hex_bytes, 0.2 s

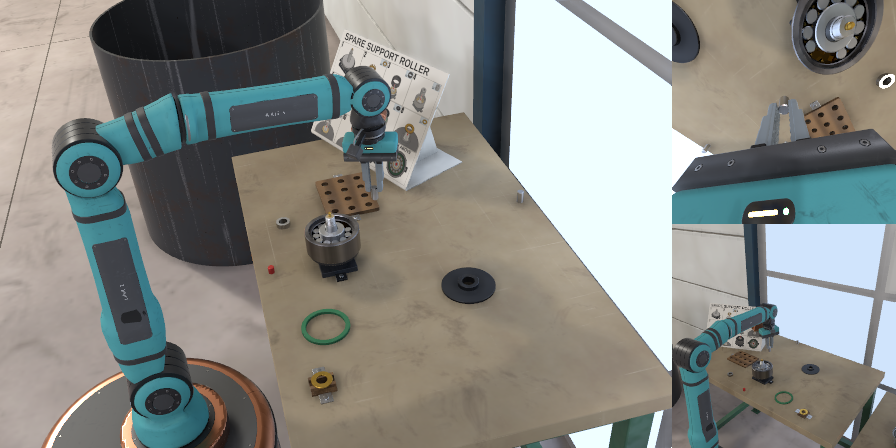R -6 906 1384, 1 100 0, -99 1 16, 14. Base. Camera 1063, -6 59 81, 100 10 0

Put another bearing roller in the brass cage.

8D39F78777F580C846FFF800800800
